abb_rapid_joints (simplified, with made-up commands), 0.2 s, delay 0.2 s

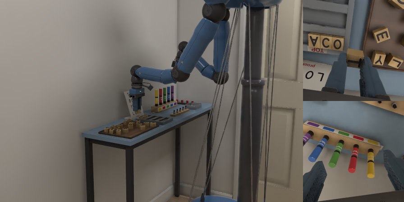R joints 26 -9 138 0 -110 -35, 372 -357 224, 29 -14 -95, -13 97 -19, 94. L joints -27 26 68 0 -94 8, 536 -17 83, 0 0 -100, 32 95 0, 25. Torso joints 765. Base. Camera -67 2035 531, 24 -95 -18, -97 -24 0
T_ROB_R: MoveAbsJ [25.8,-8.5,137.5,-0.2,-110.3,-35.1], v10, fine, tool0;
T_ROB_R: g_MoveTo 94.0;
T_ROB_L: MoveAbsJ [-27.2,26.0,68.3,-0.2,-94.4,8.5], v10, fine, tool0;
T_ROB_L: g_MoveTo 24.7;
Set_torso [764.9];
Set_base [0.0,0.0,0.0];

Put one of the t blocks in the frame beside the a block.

T_ROB_L: MoveAbsJ [-33.1,27.5,65.9,0.1,-93.4,-30.1], v200, fine, tool0;
T_ROB_L: g_MoveTo 0.0;
Set_base [-0.1,0.0,0.0];
